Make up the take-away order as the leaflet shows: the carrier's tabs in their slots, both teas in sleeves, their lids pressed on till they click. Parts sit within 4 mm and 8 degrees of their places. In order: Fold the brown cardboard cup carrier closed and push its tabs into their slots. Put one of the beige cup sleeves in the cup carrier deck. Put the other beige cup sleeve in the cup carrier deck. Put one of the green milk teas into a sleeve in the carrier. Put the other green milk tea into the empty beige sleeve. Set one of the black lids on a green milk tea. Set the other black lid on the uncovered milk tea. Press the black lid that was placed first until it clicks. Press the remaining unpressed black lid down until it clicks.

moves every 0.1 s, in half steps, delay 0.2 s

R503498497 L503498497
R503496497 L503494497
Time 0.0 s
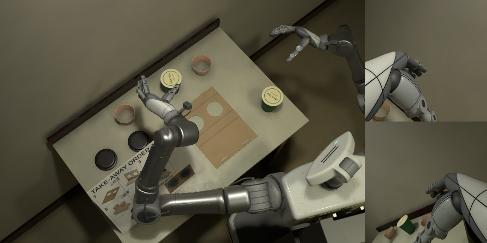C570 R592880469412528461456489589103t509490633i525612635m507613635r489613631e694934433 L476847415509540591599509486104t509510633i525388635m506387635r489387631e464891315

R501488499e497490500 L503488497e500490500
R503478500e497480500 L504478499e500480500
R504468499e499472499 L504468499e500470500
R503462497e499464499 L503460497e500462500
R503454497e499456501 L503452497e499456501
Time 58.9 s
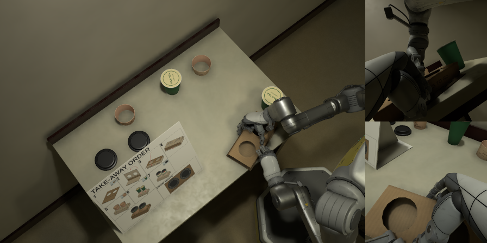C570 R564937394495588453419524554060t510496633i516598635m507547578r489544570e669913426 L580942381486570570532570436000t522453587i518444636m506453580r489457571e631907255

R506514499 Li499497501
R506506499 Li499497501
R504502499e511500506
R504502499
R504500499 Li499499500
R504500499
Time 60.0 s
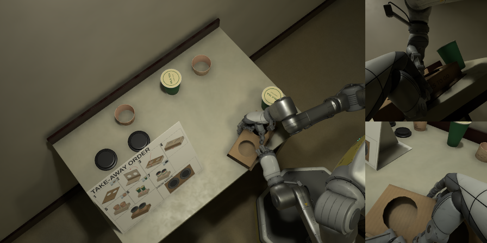C570 R564936394494589454419523554058t510498633i516598635m507547578r489544570e669913427 L579942382486570570532570436000t522453587i518448635m506453580r489457571e631907255

R502506498
R504514497
R504522497
R504522497
R505522497503500504500
R505520497
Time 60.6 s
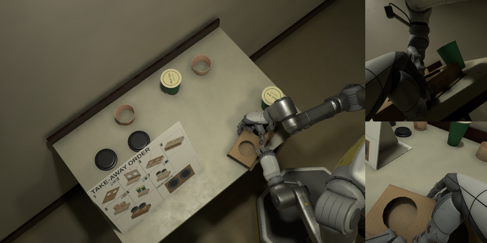C570 R563937394495588453419523553057t510498633i516597635m507547578r489544570e669912427 L579942382486570570532570436000t522453587i519450634m506453580r489457571e631907255

hold
hold
R505514497 L504498497i500498501
R502508500 L507498494i500497501
R498500502 L509498494i500499500
R496494503 L507498496
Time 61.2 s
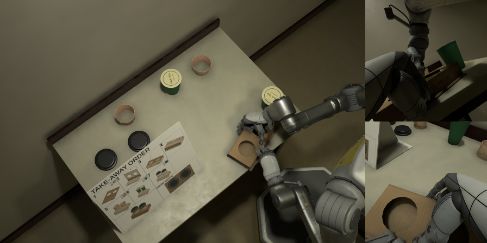C570 R563937395495588453419524553058t510498633i516597635m507547578r489544570e669913427 L580942381486570570532570436000t522453587i519449634m506453580r489457571e631907255

R496490503 L506498499
hold
R500496500i500501500
hold
Rt501502500i500503500m500500502r500499502
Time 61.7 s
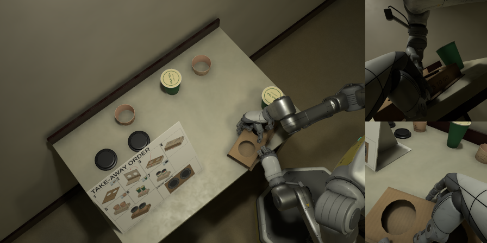C570 R562936395494589454419522554051t511503634i516593636m507547578r489544570e669912427 L581942381486570570532570436000t522453587i519448634m506453580r489457571e632907254

Rt500501500i500501500m500500501r500500501
hold
R500500500t500499500i500499500m500500499r500500499
Rr500500499
Rr500500499
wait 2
R498486502 L500500500
R493474506 L498500502
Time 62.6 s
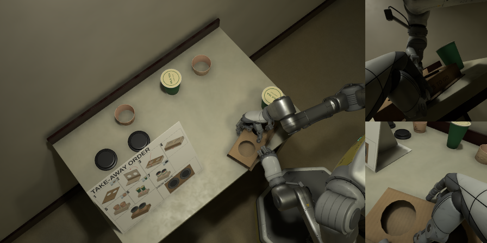C570 R562936395493589454418521554051t511503634i516595636m507547579r489544570e669912427 L581942381486570570532570436000t522453587i519448634m506453580r489457571e632906254

R487464509 L495498503
R484458511 L491498504
R485452515 L487498509
R486450521500504502500 L480498514
R477462548501508506500e483482526 L470498521
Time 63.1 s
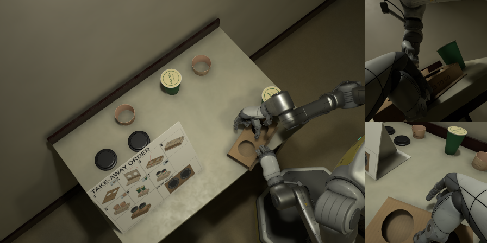C570 R559928398493589454418521554051t511503634i516595636m507547579r489544570e664910429 L579942382486570570532570436000t522453587i519448634m506453580r489457571e631907255

R466478572502510508500 L461500526
R458488586502510508500 L452500532
R455494589502510508500 L446498536
R455498589502512508500 L446498536
R457500588502512510500 L446498536
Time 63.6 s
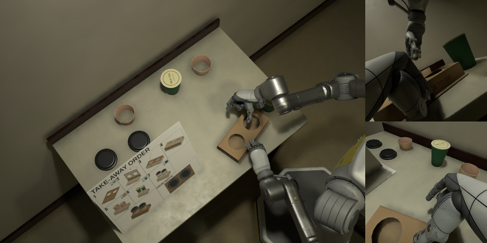C570 R549921415485589456422517560051t511503634i516595636m507547579r489544570e659906436 L568942389486570570532570436000t522453587i519448634m506453580r489457571e621912261

R457500588502512510500e485478526 L450498535
R457498588504512507500 L453496532
R457498588504512509500 L457498529
R455498589502512510500 L464498524
R457500588502512510500 L477498515i499497501
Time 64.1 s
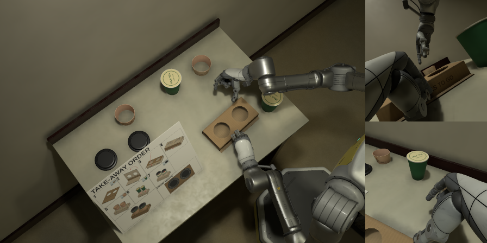C570 R536921440475588459427511568051t511503634i516595636m507547579r489544570e654900443 L554942399486570570532570436000t522453587i519448634m506453580r489457571e607917270

R457498588504512509500 L489496506i500500501
R457498588504512509500 L504494497i499497501
R456500587502512508500 L516492489i500502500
R461512577502512508500 L525484485
R465522568504510507500e462472502 L527476482
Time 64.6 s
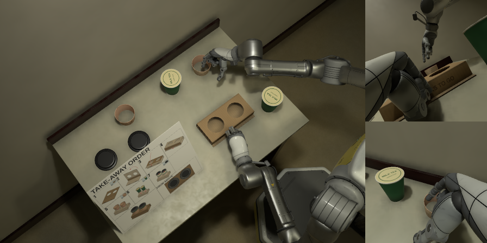C570 R523921465464586463434505575051t511503634i516595636m507547579r489544570e646892447 L550941401486570570532570436000t522453587i518447635m506453580r489457571e601918273

R476530550503508505500e469480498 L518484488
R486530531503506505500e478490492 L507494496i500501500
R495520513
Li500500501
hold
